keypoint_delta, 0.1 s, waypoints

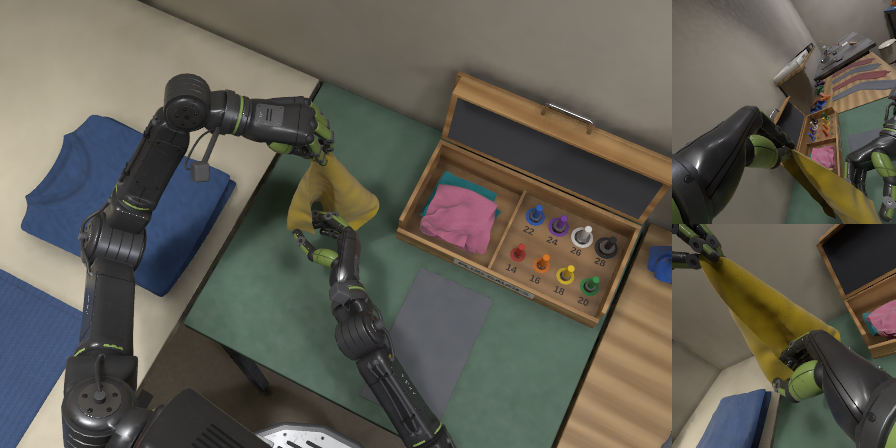R -111 1354 497, -78 24 58, 60 0 80, 19, tips 15 30 124, 21 64 125, 4 64 125, -13 65 122, -28 67 110. L -76 1173 547, 47 88 -4, -88 47 6, 0, tips 13 -42 124, 22 -49 125, 3 -50 127, -13 -46 122, -28 -49 109. Base. Camera 2371, -4 94 35, 100 4 0

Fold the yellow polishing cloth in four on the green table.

R500500499503501506498500498t500504500i500496500m500495500r500494500l500494500 L500500500t507464480i496520490m502513493r500499500l500499500 B500500500
